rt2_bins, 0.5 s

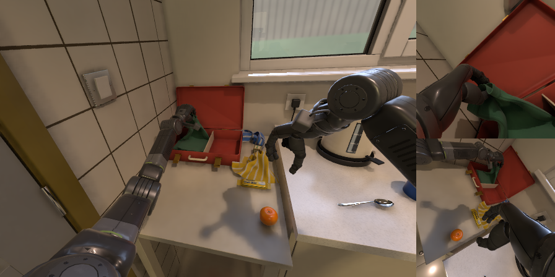R 490 172 1053, 0 0 -100, 36 93 0, 46, tips 15 17 124, 24 77 125, 6 78 125, -10 40 66, -21 39 60. L 669 712 993, 67 40 -63, -58 -25 -78, 0, tips 16 -41 123, 24 -57 125, 5 -56 125, -10 -43 56, -22 -42 51. Base. Head 42 25. Camera 117 66 1337, 62 61 -50, 67 -74 -7

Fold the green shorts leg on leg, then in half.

0 128 128 128 128 128 128 134 128 128 128 128 128 128 128 128 128 128 128 128 128 128 128 128 127 117 127 130 128 255 128 128 128 128 128 128 128 128 128 128 128 128 128 128 128 128 128 128 128 128
